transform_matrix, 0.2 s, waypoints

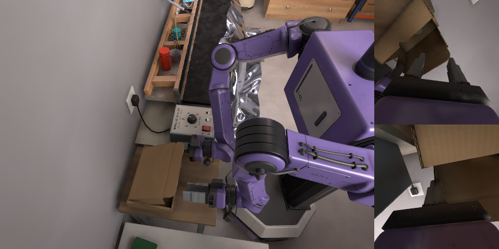R 546 -18 105, 98 -16 -14, 17 99 1, 2. L 487 171 143, 98 -16 -14, 21 65 73, 56. Camera 483 394 882, 0 -55 -83, -100 2 -2
right matrix: -0.137 0.167 0.976 0.546 0.034 0.986 -0.164 -0.018 -0.990 0.011 -0.141 0.105; gripper: 0.002
left matrix: 0.022 0.208 0.978 0.487 0.743 0.651 -0.155 0.171 -0.669 0.730 -0.140 0.143; gripper: 0.056

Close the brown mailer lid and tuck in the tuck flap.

right matrix: -0.140 0.166 0.976 0.546 0.040 0.986 -0.162 -0.018 -0.989 0.016 -0.145 0.105; gripper: 0.003
left matrix: 0.070 0.200 0.977 0.486 0.874 0.460 -0.157 0.158 -0.481 0.865 -0.142 0.150
